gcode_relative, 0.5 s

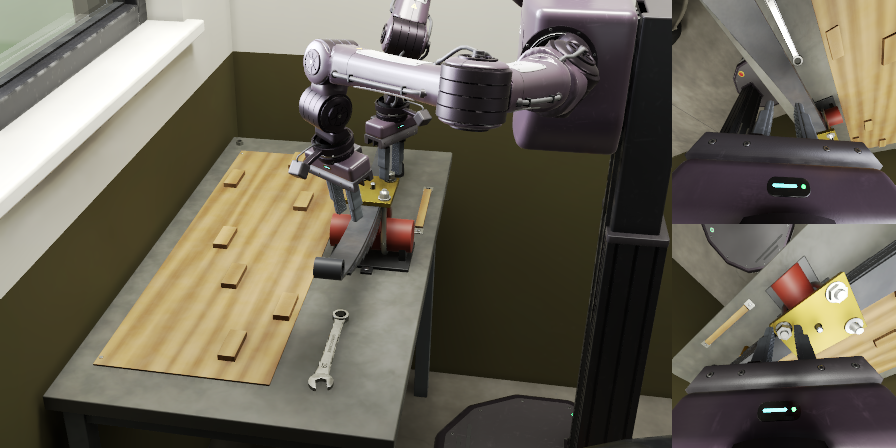R 379 -43 176, 0 0 -100, 55 84 0, 28. L 407 286 252, -14 -20 -97, 83 -56 0, 29. Base. Camera 149 1667 988, 17 -86 -48, -98 -19 -1

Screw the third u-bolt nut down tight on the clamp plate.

T1 G91 G1 X-0.5 Y-0.5 Z0.3 A-0.1 B0.0 C8.2 S12.2
